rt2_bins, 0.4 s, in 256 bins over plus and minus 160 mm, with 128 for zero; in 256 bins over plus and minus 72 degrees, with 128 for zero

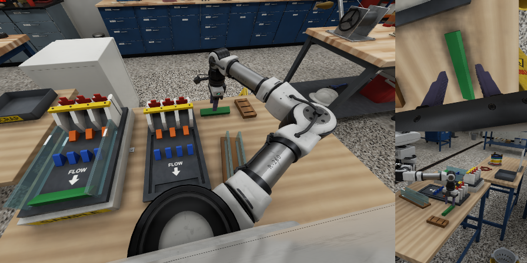R 748 -189 65, 0 0 -100, 100 -4 0, 50. Base. Head -10 52. Camera 244 -14 508, 61 -11 -78, -18 -98 0

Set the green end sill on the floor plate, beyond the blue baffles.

0 127 128 117 128 128 128 139 128 128 128 128 128
